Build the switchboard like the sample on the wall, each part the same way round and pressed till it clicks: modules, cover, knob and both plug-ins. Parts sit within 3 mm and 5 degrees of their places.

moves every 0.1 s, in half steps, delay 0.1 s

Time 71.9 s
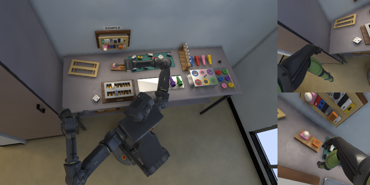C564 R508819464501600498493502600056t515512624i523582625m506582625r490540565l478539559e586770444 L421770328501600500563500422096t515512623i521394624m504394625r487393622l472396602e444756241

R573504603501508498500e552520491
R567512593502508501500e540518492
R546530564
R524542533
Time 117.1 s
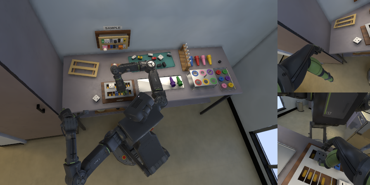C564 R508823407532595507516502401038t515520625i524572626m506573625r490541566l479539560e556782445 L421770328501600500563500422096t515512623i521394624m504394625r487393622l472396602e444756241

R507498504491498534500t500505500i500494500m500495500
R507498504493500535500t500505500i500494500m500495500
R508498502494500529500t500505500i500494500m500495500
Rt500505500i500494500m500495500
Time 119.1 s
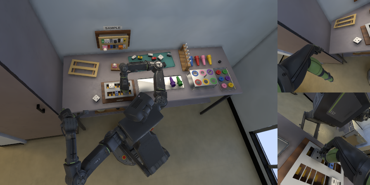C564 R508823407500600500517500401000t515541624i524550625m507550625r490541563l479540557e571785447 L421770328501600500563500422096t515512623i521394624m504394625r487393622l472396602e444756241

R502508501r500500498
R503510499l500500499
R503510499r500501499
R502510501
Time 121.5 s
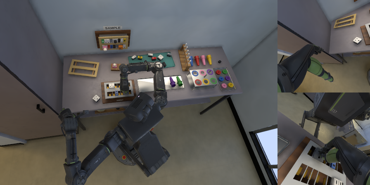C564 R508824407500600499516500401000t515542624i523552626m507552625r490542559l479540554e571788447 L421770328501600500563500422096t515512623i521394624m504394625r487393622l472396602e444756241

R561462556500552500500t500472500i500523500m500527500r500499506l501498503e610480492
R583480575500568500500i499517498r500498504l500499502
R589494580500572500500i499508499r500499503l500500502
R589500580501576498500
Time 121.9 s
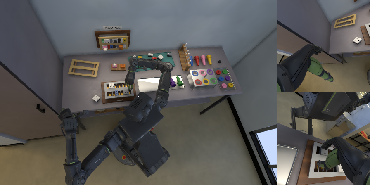C564 R521818419500600500477500403052t515513624i524579625m507581625r490540565l479538558e591784445 L421770328501600500563500422096t515512623i521394624m504394625r487393622l472396602e444756241

R587502579501576498500
R586500578500574500500l500501501
R586500581500576500500
R586500581501576498500
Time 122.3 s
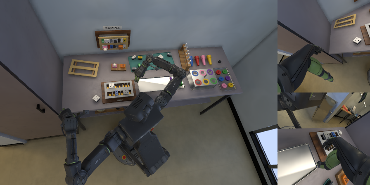C564 R540818437500600500428500430055t515512624i524582625m507582625r490540566l479539559e619787433 L421770328501600500563500422096t515512623i521394624m504394625r487393622l472396602e444756241

R586500581501576498500
R585502580500574500500
R585502580500574500500
R586500578501574498500
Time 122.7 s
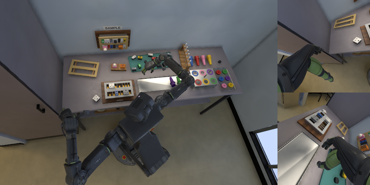C564 R559819454500600499402500480055t515512624i524582625m507582625r490540566l478539560e635787418 L421770328500600500563500422096t515512623i521394624m504394625r487393622l472396602e444756241

R585500580501576498500e532506456
R585500580503576499500e526506464
R583502579503576499500e519502472
R583500579501576498500e511498479
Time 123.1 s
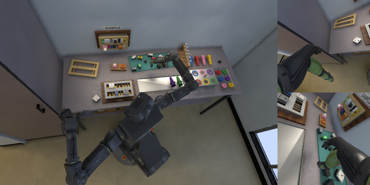C564 R578819471500600499407501537055t515512624i524582625m507582625r490540566l478539560e642788408 L421769327500600500563500422096t515512623i521394624m504394625r487393622l472396602e444756241

R583502579501574498500e506498489
R580506580501574498500e502498496
R578512576503572499500
R556528556503552499500
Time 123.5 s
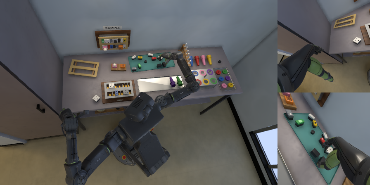C564 R594820486501600499436501577055t515512624i524582625m507582625r490540566l478539560e644788405 L421770327500600500563500422096t515512623i521394624m504394625r487393622l472396602e444756241

R529544531501528498500
R507534513501512498500
R498514504
hold
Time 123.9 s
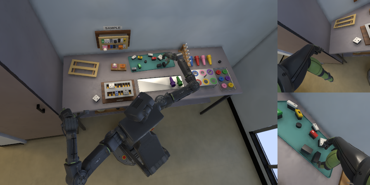C564 R603827494500600500459500591055t515512624i524582625m507582625r490540566l478539560e643787405 L421770328500600500563500422096t515512623i521394624m504394625r487393622l472396602e444756241

hold
R497498501
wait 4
R496498500
R493498501
hold
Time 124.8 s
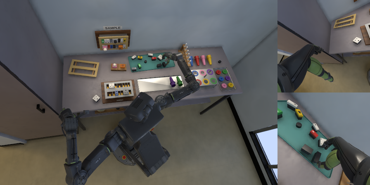C564 R602827494501600500459500591055t515512624i524582625m507582625r490540566l478539560e644787405 L421770328500600500563500422096t515512623i521394624m504394625r487393622l472396602e444756241

hold
R498502499
R503514495
R506526492498500499500
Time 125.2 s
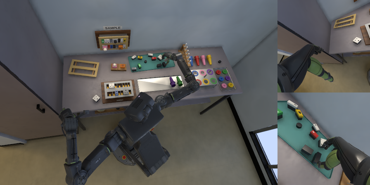C564 R602827494501600500458500591055t515512624i524582625m507582625r490540566l478539560e643787405 L421770328500600500563500422096t515512623i521394624m504394625r487393622l472396602e444756241

R505530494
R501528498
R500520500
R497514501
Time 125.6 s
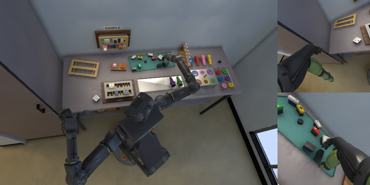C564 R603833493501600499459501591055t515512624i524582625m507582625r490540566l478539560e644787404 L421770327500600500563500422096t515512623i521394624m504394625r487393622l472396602e444756241

hold
hold
hold
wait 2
R500498500t500512500i500488500m500488500
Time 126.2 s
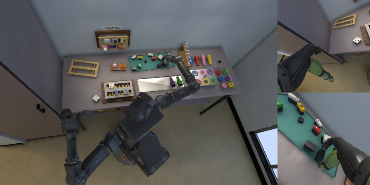C564 R603835493501600499459501591055t515512624i524582625m507582625r490540566l478539560e644787404 L421770328500600500563500422096t515512623i521394624m504394625r487393622l472396602e444756241

hold
R500500500t500511500i500488500m500488500
R500500500t501508499i499497500m499497499r500500499
Rt502527493i498490497m499489495r500500497l500500498
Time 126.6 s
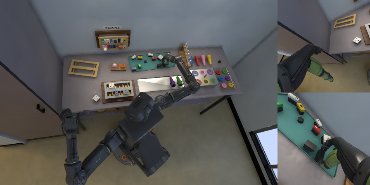C564 R603835493501600499458501591042t515516625i524573626m507573626r490540566l478539560e644786404 L421770327500600500563500422096t515512623i521394624m504394625r487393622l472396602e444756241

Rt504543484i498481494m499482492l501500497
Rt505546481i498477493m499478491r500500497
R497494501t505546480i498474492m499475490r500500497l501501497
R496470500r500500497
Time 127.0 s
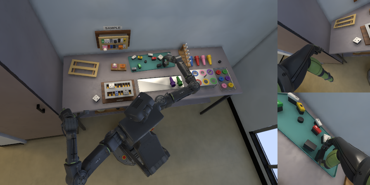C564 R604835493501600499459501591039t515520624i524574625m506574625r490540563l479539557e644786404 L421770328500600500563500422096t515512623i521394624m504394625r487393622l472396602e444756241

R493442501500498500500r500500497l500500498
R484412492500492500500r500500497l500500498
R470400480500480500500
R442424456500458500500r500501497l500501498e497510510
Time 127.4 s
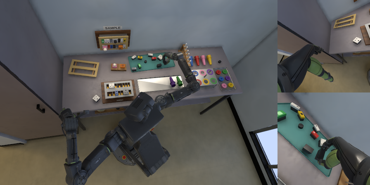C564 R601821492501600500455501589039t515520624i525574625m507574625r490540559l479540554e644786404 L421770328500600500563500422096t515512623i521394624m504394625r487393622l472396602e444756241

R417462434500440500500
R404486425500430500500
R400496423498426499500r500501499l500501499
R397498422500424500500
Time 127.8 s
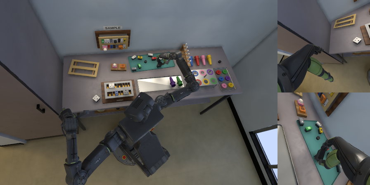C564 R584814478501600500420501561039t515520624i525574625m507574625r490541557l478541552e643788406 L421770327500600500563500422096t515512623i521394624m504394625r487393622l472396602e444756241

R397498420499424502500
R397500420497424501500r499501499
R397500422498426499500
R398500422498426499500
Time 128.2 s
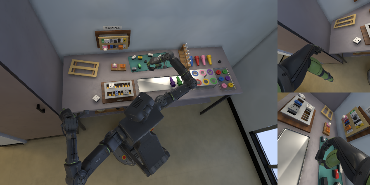C564 R566813463501600501401501515039t515520624i525574625m507574625r490542556l478542551e639787412 L421770327500600500563500422096t515512623i521394624m504394625r487393622l472396602e444756241

R399500421497426501500
R399498421499426502500
R399498421499426502500e418492570
R401498422498426499500e404488572
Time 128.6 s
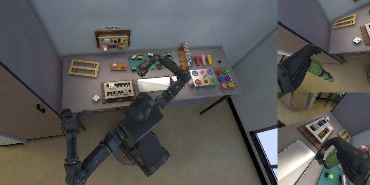C564 R542813443500600501411501454039t515520624i525574625m507574625r490542556l478542551e627787426 L421770328500600500563500422096t515512623i521394624m504394625r487393622l472396602e444756241

R401498422498426499500e389490571
R399498421500426500500e372490564
R401498422499428502500
R404498421498428499500
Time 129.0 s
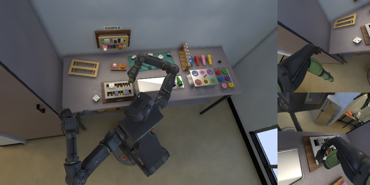C564 R520813426500600501449501414039t515520624i525574625m507574625r490542556l478542551e603784441 L421770328500600500563500422096t515512623i521394624m504394625r487393622l472396602e444756241

R402498420498428499500
R404504421499428502500e336496507
R413512425499434502500e347496491
R441528449500454500500e396508487
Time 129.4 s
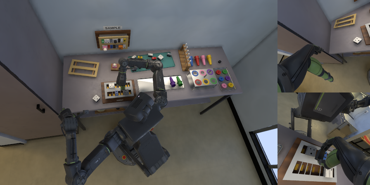C564 R499813410500600500501500400039t515520624i525574625m507574625r490542556l478542551e569784447 L421770328500600500563499422096t515512623i521394624m504394625r487393622l472396602e444756241

R473542475500478500500e453516491
R495530493499492502500e486512497
Re500506500
hold
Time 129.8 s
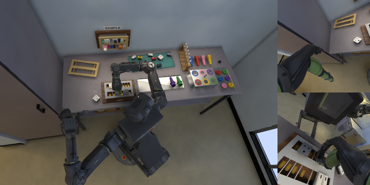C564 R493820404501600500518500402039t515520624i525574625m507574625r490542556l478542551e555786445 L421770328501600500563499422096t515512623i521394624m504394625r487393622l472396602e444756241

hold
R500498500
hold
hold
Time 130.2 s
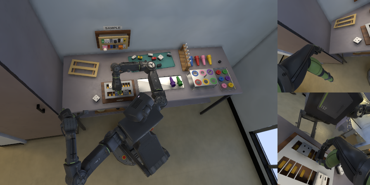C564 R493820404500600500517500401039t515520624i525574625m507574625r490542556l478542551e555786445 L421770327501600500563500422096t515512623i521394624m504394625r487393622l472396602e444756241

hold
hold
hold
R506498501
hold
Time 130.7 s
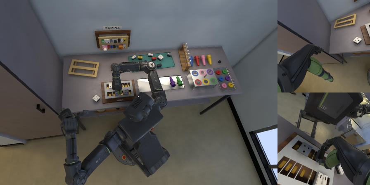C564 R493820404500600500517500401039t515520624i525574625m507574625r490542556l478542551e555786445 L421770328501600500563500422096t515512623i521394624m504394625r487393622l472396602e444756241

hold
hold
hold
R503500499502502501500
hold
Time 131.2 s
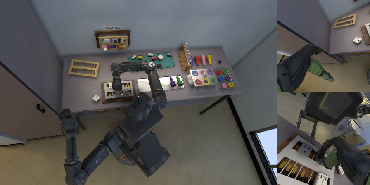C564 R494820405500600500517500401039t515520624i525574625m507574625r490542556l478542551e556786445 L421770328501600500563500422096t515512623i521394624m504394625r487393622l472396602e444756241

R504508502
R504516502
R502520501
R502518501
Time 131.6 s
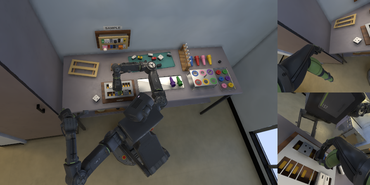C564 R494822405500600500516500401039t515520624i525574625m507574625r490542556l478542551e556787445 L421770328501600500563500422096t515512623i521394624m504394625r487393622l472396602e444756241

R502518501
R503520499
R503520499
R504520502
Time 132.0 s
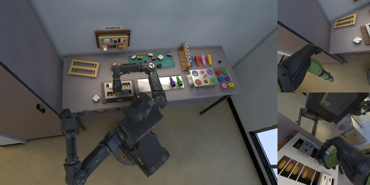C564 R494826404500600500516500401039t515520624i525574625m507574625r490542556l478542551e556789445 L421770327501600500563500422096t515512623i521394624m504394625r487393622l472396602e444756241

R502524501
R502524501
R503530504501500498500t507546480i496475492m499476491r500501500
R503534504t505546480i497476493
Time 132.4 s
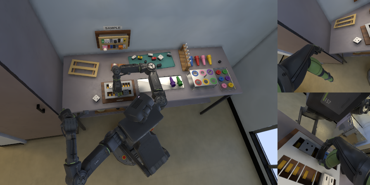C564 R494829404500600500516501401039t515519624i525573625m507574625r490542556l478542551e557791445 L421770327500600500563500422096t515512623i521394624m504394625r487393622l472396602e444756241

R501524503
hold
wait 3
R504512502t504537488i497482496m498482494
R503502499t501513498i499494499m499494499
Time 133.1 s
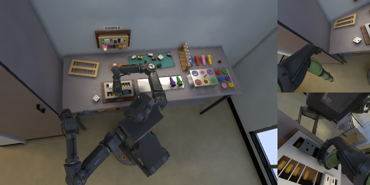C564 R494830404500600501516501401039t515519624i525573625m508573624r490543556l478542551e557792445 L421770327500600500563500422096t515512623i521394624m504394625r487393622l472396602e444756241

R503500499t500499500i500501500m500501500
R503496499t500497500i501503500m501503500
R502474501t500496500i501505500m501505500
R506452505500502500500t501492500i500510500m500510500r500498503l501498502e504474502
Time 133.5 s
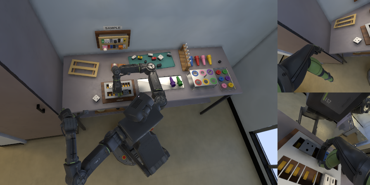C564 R494829404501600501516501401045t514515624i525575625m508576625r490543556l478542551e556791445 L421770328501600500563499422096t515512623i521394624m504394625r487393622l472396602e444756241

R532446526500512500500t501494500i499506500m499505500r500497504l500499503e541472508
R561454552499524502500t500498500i499502500r500498506l500498506e584478512
R582474572499532502500t500501500e614494510
R592490579500534500500t500502500m499500500l500500503e619502501
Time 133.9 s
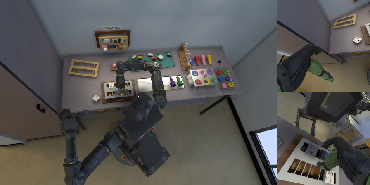C564 R502819412500600501504501400057t515510624i524582625m507582625r490540561l478540556e565786447 L421770327501600500563500422096t515512623i521394624m504394625r487393622l472396602e444756241

R592498579500534500500r500500502l501500502e617502491
R590498578500536500500r500500502e613502482
R592498579499536497500r500500502e608504475
R592500579499536497500r500500502l500500501e597504469
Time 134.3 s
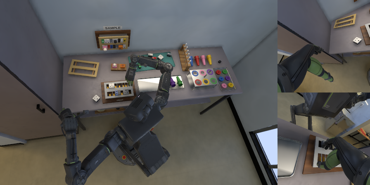C564 R522819429500600500477500403056t515511624i524582625m506582625r490540564l479539559e592787445 L421770328501600500563500422096t515512623i521394624m504394625r487393622l472396602e444756241

R592500579500536500500e588500465
R590498578500534500500
R590498578501534498500
R589498580501536498500
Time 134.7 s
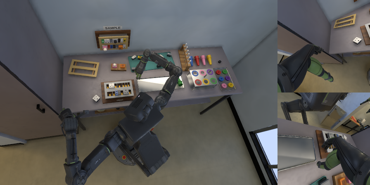C564 R542819446500600500452500412056t515511624i524582625m506582625r490540566l478539559e611787438 L421770328500600500563500422096t515512623i521394624m504394625r487393622l472396602e444756241

R589500580501536498500
R592500579501536498500
R590498578500536500500
R588498577500536500500
